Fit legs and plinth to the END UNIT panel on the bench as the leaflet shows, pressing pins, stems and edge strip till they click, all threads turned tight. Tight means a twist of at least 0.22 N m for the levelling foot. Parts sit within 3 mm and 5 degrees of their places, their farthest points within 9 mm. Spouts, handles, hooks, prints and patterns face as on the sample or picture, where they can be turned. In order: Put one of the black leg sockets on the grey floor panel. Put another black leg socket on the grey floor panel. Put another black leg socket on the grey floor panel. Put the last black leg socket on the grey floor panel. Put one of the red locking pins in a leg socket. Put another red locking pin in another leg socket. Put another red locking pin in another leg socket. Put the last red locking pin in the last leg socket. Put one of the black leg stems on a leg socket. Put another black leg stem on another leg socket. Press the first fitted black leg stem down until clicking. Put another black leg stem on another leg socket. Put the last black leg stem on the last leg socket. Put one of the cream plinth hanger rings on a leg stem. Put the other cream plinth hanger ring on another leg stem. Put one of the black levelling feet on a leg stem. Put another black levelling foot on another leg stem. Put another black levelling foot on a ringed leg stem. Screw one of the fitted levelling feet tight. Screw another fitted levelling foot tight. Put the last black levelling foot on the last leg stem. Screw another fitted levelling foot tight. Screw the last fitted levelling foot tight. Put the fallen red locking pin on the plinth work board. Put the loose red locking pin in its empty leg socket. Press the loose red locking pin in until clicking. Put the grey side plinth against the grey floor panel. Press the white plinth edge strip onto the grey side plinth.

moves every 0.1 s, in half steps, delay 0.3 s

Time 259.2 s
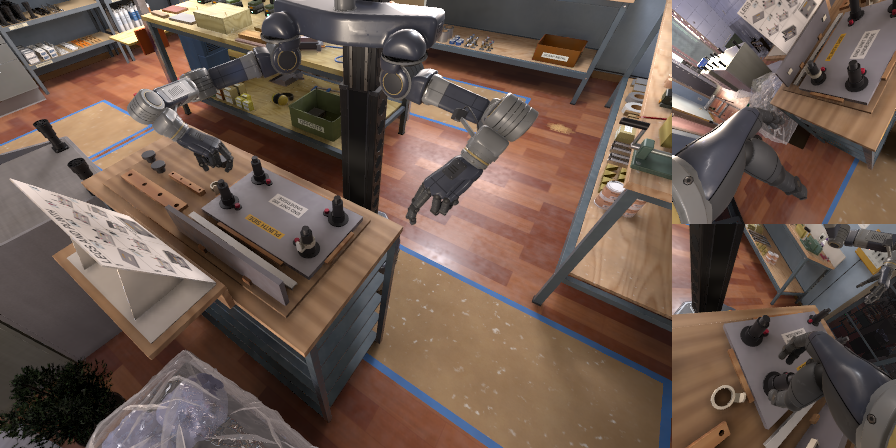C548 R401651451500600500600500502050t514514625i524579625m506579625r490540566l478539560e380617520 L550632382500600500592500540096t515512623i523394624m506394625r490460566l478461560e605617450

R486522514502492501500
R492514509502496501500
R495506506
R498502506
hold
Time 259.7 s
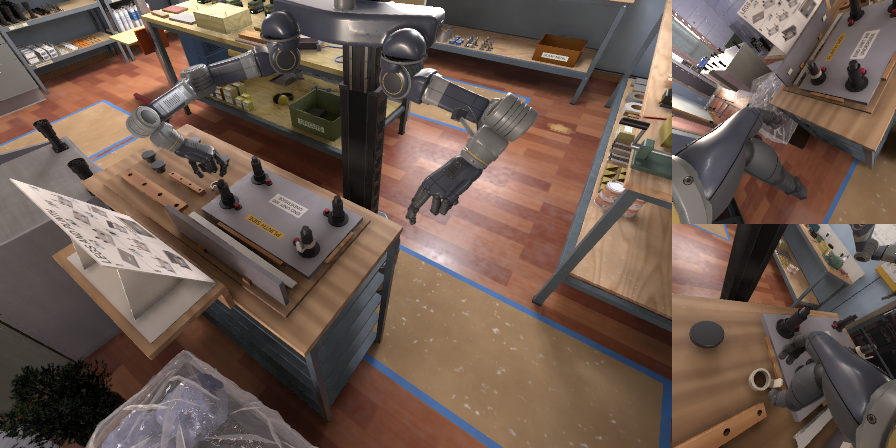C548 R391663459500600500599500516050t514514625i524579625m506579625r490540566l478539560e378617525 L550632382500600500592500540096t515512623i523394624m506394625r490460566l478461560e605617450

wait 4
R502500501
hold
hold
hold
R501510506500502500500
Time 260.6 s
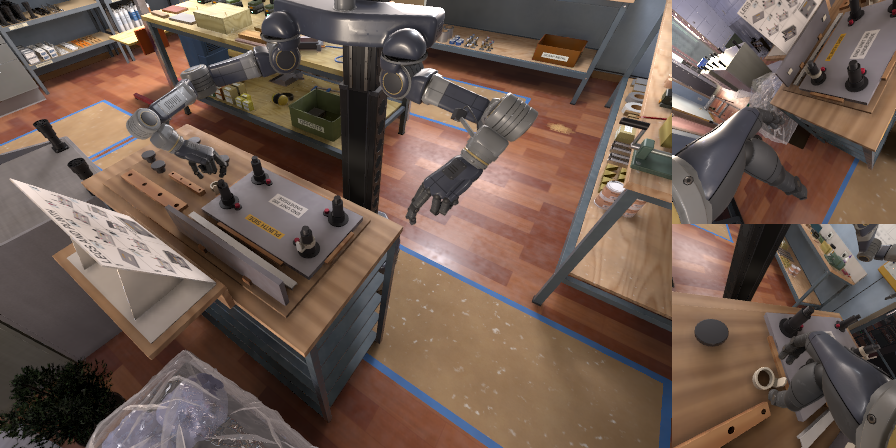C548 R390664459500600500599500517050t514514625i524579625m506579625r490540566l478539560e378618525 L550632382500600500592500540096t515512623i523394624m506394625r490460566l478461560e605617450

R499522510500504500500
R499530510500504500500
R499532507
R499532504
R500530503t501505500i500496500m500496500e503510500
R502526501i500495500m500495500e503508500
